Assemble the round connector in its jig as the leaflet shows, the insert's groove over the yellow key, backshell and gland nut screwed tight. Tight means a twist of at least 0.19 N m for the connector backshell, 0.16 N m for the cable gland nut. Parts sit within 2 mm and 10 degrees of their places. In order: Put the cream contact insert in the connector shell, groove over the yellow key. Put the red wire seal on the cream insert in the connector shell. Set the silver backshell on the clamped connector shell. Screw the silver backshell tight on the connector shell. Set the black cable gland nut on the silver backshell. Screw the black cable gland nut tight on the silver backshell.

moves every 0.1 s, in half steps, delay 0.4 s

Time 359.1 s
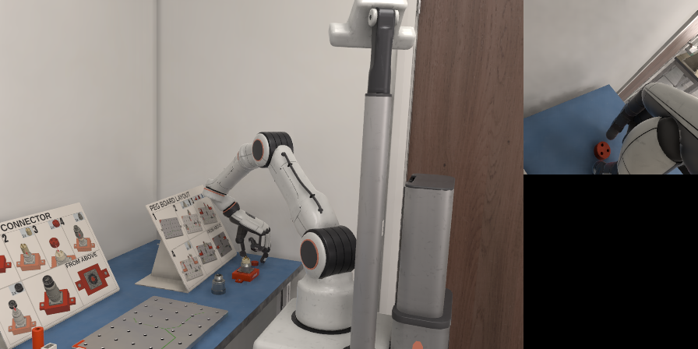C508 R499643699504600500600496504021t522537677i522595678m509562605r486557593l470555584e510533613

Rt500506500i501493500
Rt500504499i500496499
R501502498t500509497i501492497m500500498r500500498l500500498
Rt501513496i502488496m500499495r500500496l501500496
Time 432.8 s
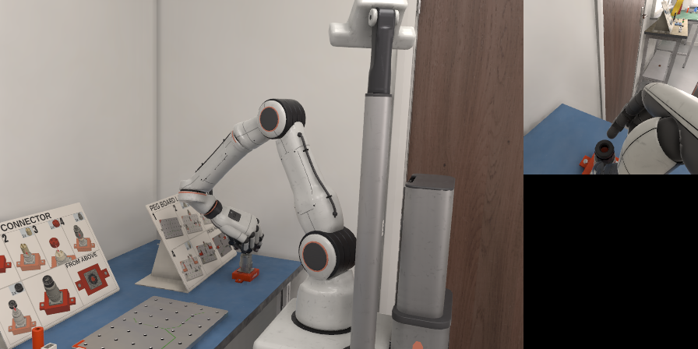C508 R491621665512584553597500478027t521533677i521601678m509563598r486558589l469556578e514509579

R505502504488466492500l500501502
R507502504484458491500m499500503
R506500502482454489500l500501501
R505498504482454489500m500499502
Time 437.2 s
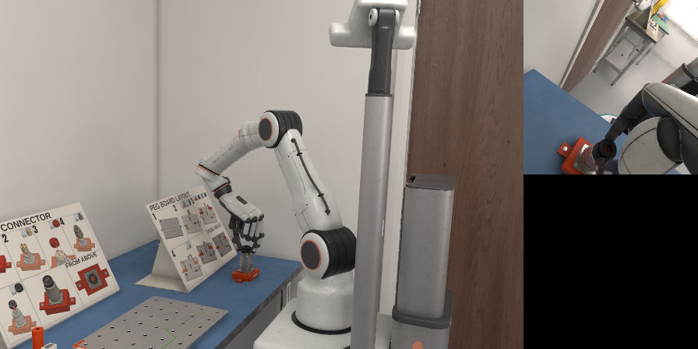C508 R491622667500600501588500453015t521541676i522589678m510564589r486560580l469560572e513519598

R501502498499568504500
R501502498499566502500
R501502498499568502500
R501502498501562504500
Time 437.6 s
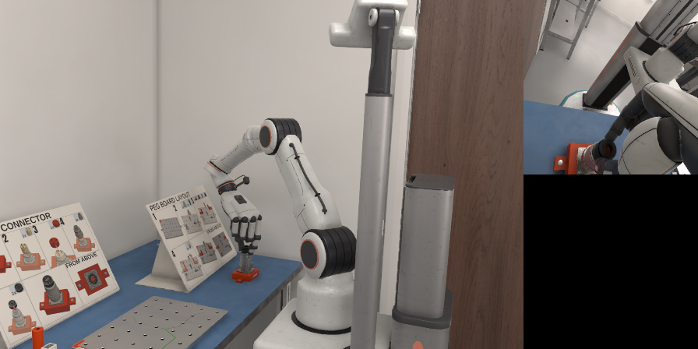C508 R491622666501600501559500419015t521540676i522589678m510564589r486560580l469560572e514523604

R501502498501538504500
hold
hold
R501500498500496500500t502515496i502486496
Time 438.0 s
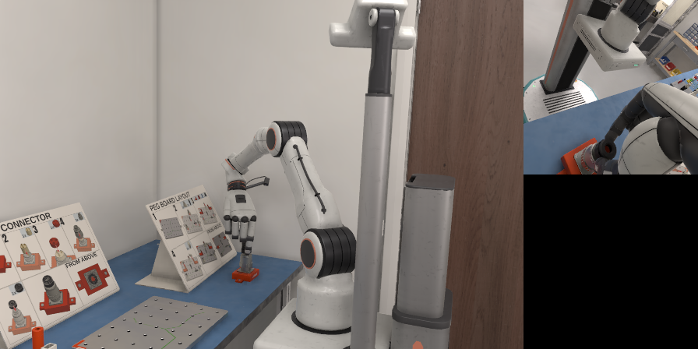C508 R491622666501600500512500401015t521540676i522589678m510564589r486560580l469560572e519525609

R501500498500492500500t501504499i501496499
R501500498501480502500t500499500i500501500
R502500499501462502500i500501500
R502500499500432500500t499499500i500501500
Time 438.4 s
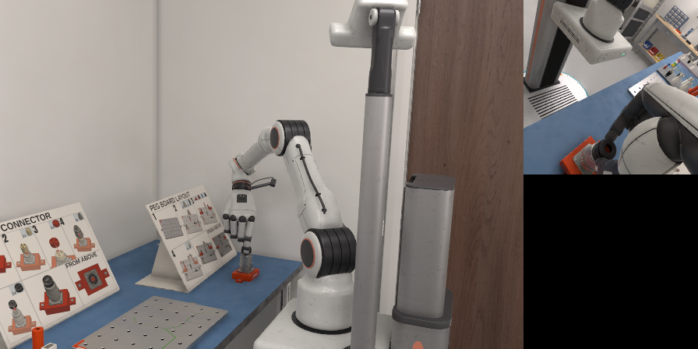C508 R491622666500600500502500400015t521540676i522589678m510564589r486560580l469560572e522524609

R502500499501408498500t499498500i500502500
R501498498501396498500t499496500i500503500
R502496499501392496500t500497500
R502496501501392496500t500499500i500504500m500501504r500497504l500500503
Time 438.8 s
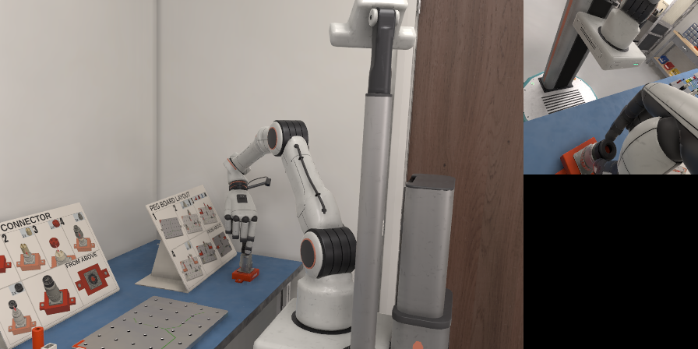C508 R491622666499600500524500403019t522538676i522591678m510564589r486560580l469560572e520524609

R502496501501390496500t500501500m499497510r500497509l501497507
R500496500503392497500m499497511r500500507l502495506
R500496500502394499500m500499505r500500504l501498506
R500496500502394499500m500500503r500500503l500500504
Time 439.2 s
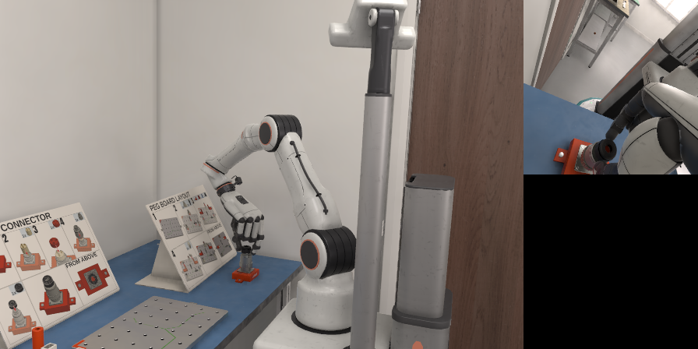C508 R492622667499600500586501449024t521534676i522595678m510564589r486560580l469560573e514520601

R500496500502392499500m500500503r500500503l500501504
R501496498502396499500r500500503
R501496498502398501500m500500503r500500503l501499502
R501496498502404501500m500500503
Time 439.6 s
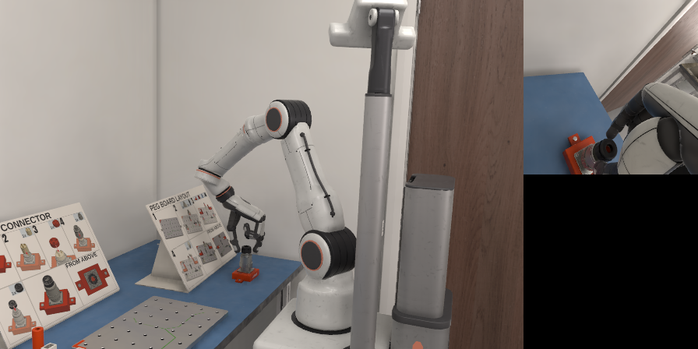C508 R492623667499600499596501529023t521535676i522598678m509562599r486558588l470556581e518510585

R502496499502408501500m500501503r500499502
R503496497503440503500
R501496498503478503500
hold
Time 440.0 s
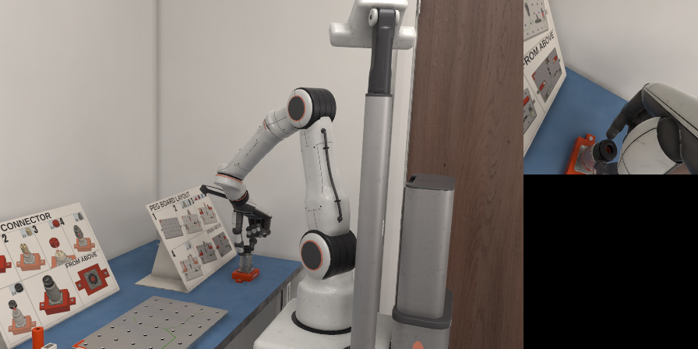C508 R492622667501600499538501592023t521535676i522598678m509561604r486558593l470555585e534501566

R500498500
Rt500501500i499498500
Rt500505500i499495500
Ri500494500
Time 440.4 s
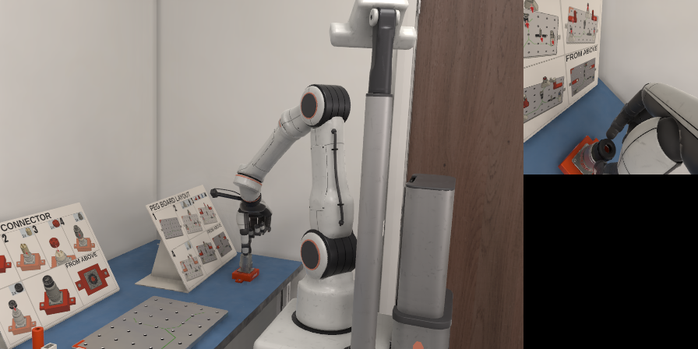C508 R492622667500600500512500599023t521535676i522598678m509562606r486557594l470555585e539500562

R501500498500502500500t500504500i500494500
R500500500500504500500t500499500i501494500
R500500500500512500500t500502499i500497499
R501500498500522500500t501511498i501490497m500500497r500501497l500501498
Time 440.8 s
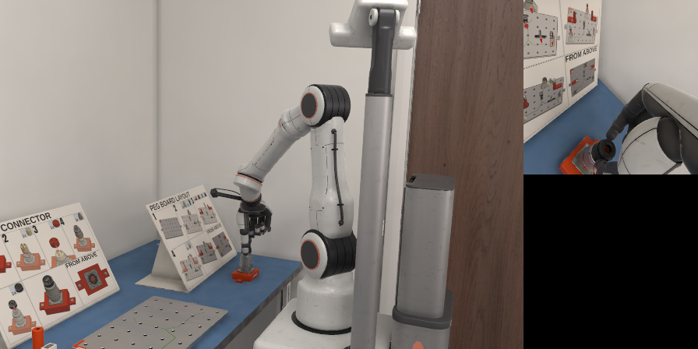C508 R492622667500600500512500599019t521538677i521595678m509562606r486557594l470555585e539500562

R501500498500546500500t502519495i502483494m500499495r500500496l501500496
R501498498500572500500t502522494i503479493m500499495r500500496l501501496
R500500500500586500500t502521494m500500495r500500496l501501496
R500500500498592499500m500500495r500500496l501501496
